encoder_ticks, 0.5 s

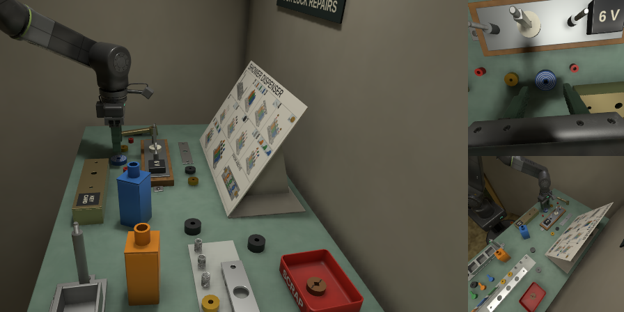R joints -44 41 76 0 62 45, 494 332 62, 0 0 -100, -2 -100 0, 56. Torso joints 409. Camera 551 -613 498, 25 86 -45, 97 -24 8
1544,2515,2918,2047,2759,2564,56,409

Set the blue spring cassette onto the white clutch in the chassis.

1543,2550,2936,2047,2707,2565,56,409
